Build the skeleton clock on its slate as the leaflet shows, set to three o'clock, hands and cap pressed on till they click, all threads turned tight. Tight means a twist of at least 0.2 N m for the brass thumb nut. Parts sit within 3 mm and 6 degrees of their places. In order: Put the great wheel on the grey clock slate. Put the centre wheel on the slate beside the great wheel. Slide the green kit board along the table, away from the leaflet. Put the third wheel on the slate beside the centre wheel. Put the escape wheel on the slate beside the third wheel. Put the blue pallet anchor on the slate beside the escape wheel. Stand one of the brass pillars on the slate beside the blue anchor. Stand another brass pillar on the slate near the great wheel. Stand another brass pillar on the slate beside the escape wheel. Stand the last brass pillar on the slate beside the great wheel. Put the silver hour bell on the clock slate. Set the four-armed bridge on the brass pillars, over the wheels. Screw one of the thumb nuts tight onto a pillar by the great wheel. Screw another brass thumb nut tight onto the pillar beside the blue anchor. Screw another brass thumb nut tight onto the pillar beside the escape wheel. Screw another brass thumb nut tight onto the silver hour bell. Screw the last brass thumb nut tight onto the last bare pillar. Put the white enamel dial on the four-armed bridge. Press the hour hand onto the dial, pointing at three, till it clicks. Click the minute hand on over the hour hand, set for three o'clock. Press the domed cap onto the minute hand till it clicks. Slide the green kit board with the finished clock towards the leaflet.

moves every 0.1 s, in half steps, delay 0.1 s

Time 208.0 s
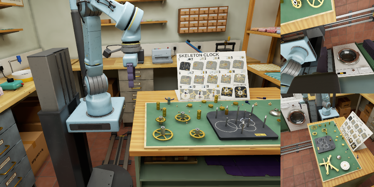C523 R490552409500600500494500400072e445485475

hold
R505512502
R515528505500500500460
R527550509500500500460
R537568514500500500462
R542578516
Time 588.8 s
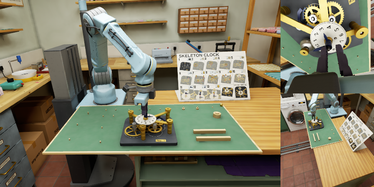C523 R501595424500600500470500405020e450502474

R503500507
R501504504
R500510500
R499514498
hold
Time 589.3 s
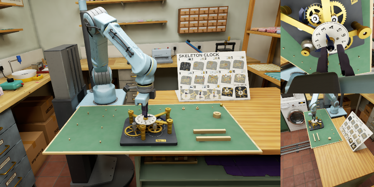C523 R501596426500600500470500405020e451502474

R499502498500500500491
hold
hold
hold
R499500498500500500494
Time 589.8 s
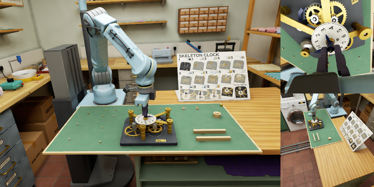C523 R501596425500600500470500405015e451502474

hold
hold
R500498500
R499496498
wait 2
R500498500500500500510
R500498500500500500507
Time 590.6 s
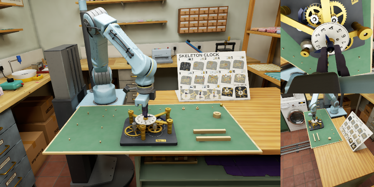C523 R501596425500600500470500405014e451503474

R501496502
R499496503
R488496507
R475498512
R472508511
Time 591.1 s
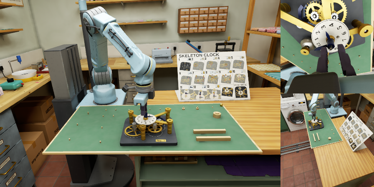C523 R499595426500600500470500405022e450502475

R476520509
R487526505
R496526501
R500522500
R500516500
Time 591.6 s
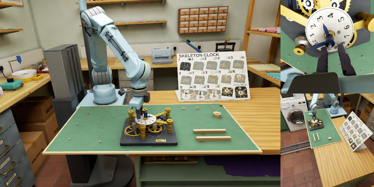C523 R495601428500600500470500405022e448501475

R500508500
R500504500
R500502500500504500500
R501502502500508500500
R501502502500510500500
